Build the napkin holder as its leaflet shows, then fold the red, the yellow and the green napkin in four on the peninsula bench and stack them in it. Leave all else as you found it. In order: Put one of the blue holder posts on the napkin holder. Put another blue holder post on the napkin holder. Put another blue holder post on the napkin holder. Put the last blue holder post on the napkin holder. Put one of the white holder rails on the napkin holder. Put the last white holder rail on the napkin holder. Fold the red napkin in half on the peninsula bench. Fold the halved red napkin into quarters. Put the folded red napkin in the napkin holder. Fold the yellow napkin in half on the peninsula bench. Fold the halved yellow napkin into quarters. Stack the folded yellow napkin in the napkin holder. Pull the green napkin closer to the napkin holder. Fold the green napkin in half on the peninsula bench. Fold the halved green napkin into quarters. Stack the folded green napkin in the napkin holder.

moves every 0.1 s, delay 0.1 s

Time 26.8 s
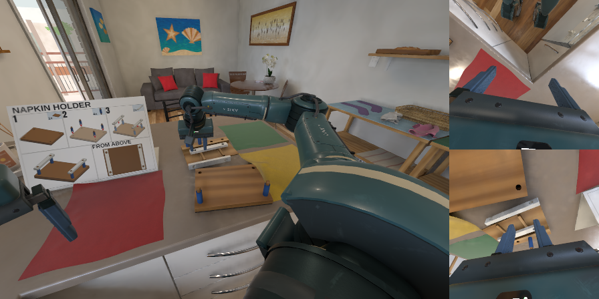C533 R474578391494594533401500484038e548533352 L432555275500600500434500425110e388515216 E451533

R492501555501495500500
R492501555501495500500
R493502553501496500500
R493502549501497500500
R494501539501497500500
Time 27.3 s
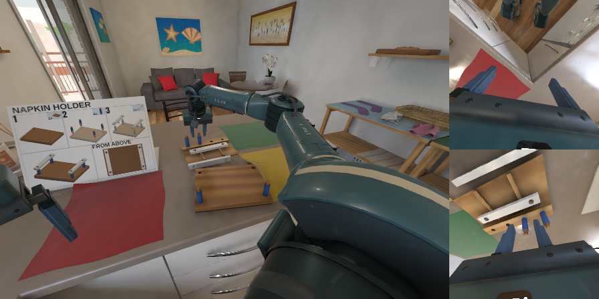C533 R471579419492594533403500477038e531533353 L432555275500600500434500425110e388515216 E451533

R495501527
R497501514501499500500
hold
R500500501
hold
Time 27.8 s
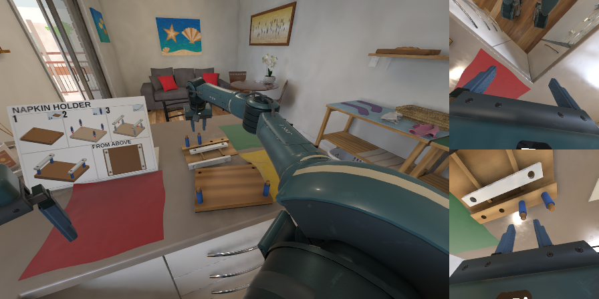C533 R470579429491594533403500474038e523534353 L432555275500600500434500425110e388515216 E451533

hold
hold
R500509500500500500489
R500519500
R500526500
R499528500
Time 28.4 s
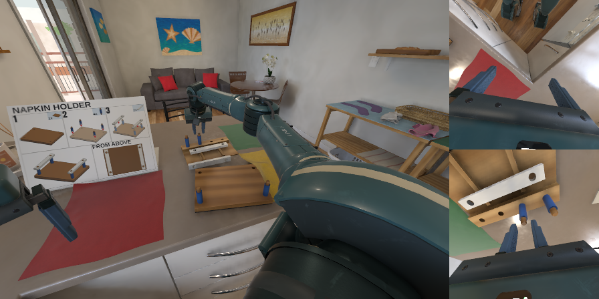C533 R470585429491594533403500474027e523536353 L432555275500600500434500425110e388515216 E451533

R499525500
R500519500
R500510500
hold
hold
